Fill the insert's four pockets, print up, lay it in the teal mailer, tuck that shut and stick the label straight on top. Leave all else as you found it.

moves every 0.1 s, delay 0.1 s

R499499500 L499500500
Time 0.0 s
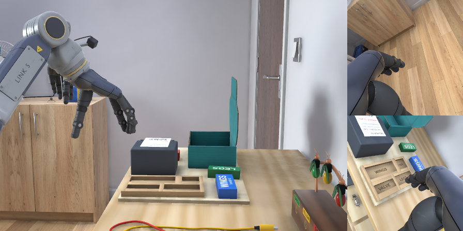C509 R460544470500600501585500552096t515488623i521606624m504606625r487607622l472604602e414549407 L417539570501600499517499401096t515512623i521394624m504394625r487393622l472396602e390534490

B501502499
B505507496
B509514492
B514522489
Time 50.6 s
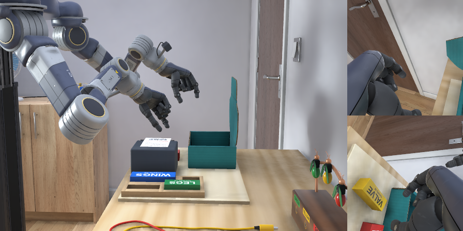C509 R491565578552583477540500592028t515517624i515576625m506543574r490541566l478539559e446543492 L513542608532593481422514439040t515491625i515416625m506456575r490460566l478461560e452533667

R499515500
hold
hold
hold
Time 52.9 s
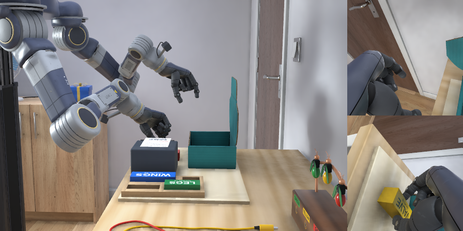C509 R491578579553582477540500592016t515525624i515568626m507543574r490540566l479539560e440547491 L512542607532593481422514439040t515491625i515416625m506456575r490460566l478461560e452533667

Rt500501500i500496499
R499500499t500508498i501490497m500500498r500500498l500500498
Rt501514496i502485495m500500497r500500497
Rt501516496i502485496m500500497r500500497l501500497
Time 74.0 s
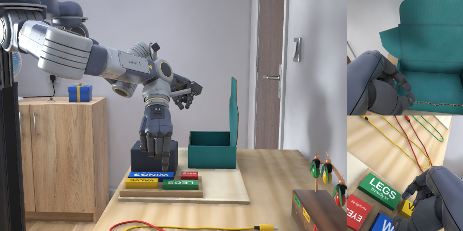C509 R494570491502600500498500400019t515523624i515570625m506544574r490540566l479539560e445503460 L508545581520584449406501466000t515463623i516445624m506456573r490460565l479461558e450535667

R499500501 L498494554501494501500e464498527
R498500500500500500500 L498494553501495501500e463496524
R499500500 L498495547501496501500e467495520
L499496537501497501500e475496514
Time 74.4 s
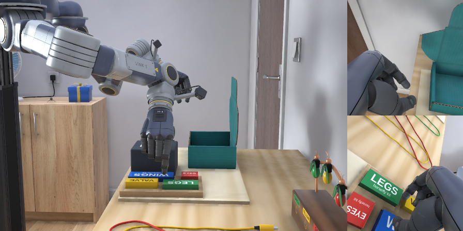C509 R494571492500600500494500400019t515523624i515570625m506544574r490540566l479539560e448502461 L508543605523584451409500458005t515468625i515439625m506456574r490460566l479461559e433534679

L499497523500498500500e484498507
L499499509
hold
hold
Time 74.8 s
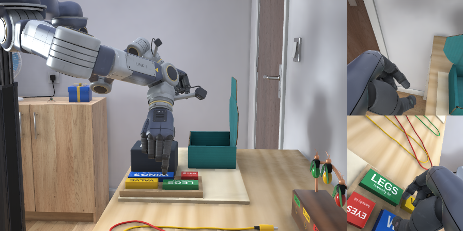C509 R494571492500600500494500400019t515523624i515570625m506544574r490540566l479539560e448503462 L507542616524585452411500455005t515468625i515439625m506456574r490460566l479461559e425533683

hold
hold
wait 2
L499500499
hold
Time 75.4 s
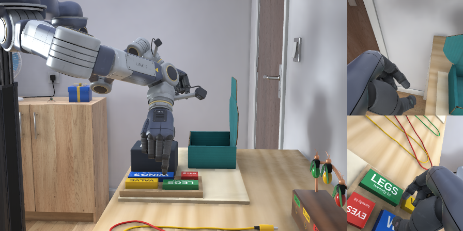C509 R494571492500600500494500400019t515523624i515570625m506544574r490540566l479539560e448502462 L507542616524585452411500455005t515468625i515439625m506456574r490460566l479461559e425533683

hold
L499499500
Ri500501500
Rt500493502i500510500m500501505r500500501
Rt498475501i500527498m498512524r500499512l501498505
Rt499459494i502543490m497546539r497523541l499506528
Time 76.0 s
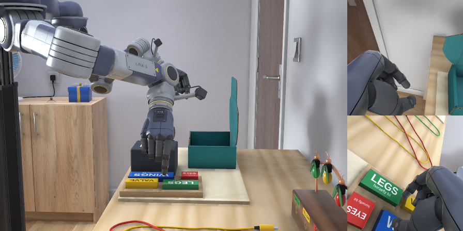C509 R494571492500600500494500400028t515518625i515577625m506544578r490540567l479539560e448502462 L507542616524585452411500455005t515468625i515439625m506456574r490460566l479461559e425533683

Rt501453483i506545483m498576528r495565545l494538544
Rt501467483i505529486m500572506r498588521l490579523
Rt500482487i503515491l491577493
Rt500494494i501506496
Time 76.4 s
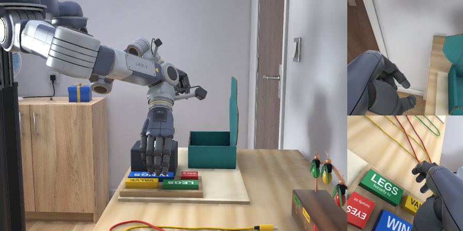C509 R494571492500600500494500400096t515468611i520626610m504623612r486615613l471598604e448502462 L507542616524585452411500455005t515468625i515439625m506456574r490460566l479461559e425533683

Rr501508495l500514487
R499501500t501502502i501497502m500497503r500499501l501501499
R498508500t501502502i500497502m500500501
R498517500500499500500t500506504i500495503m500499501
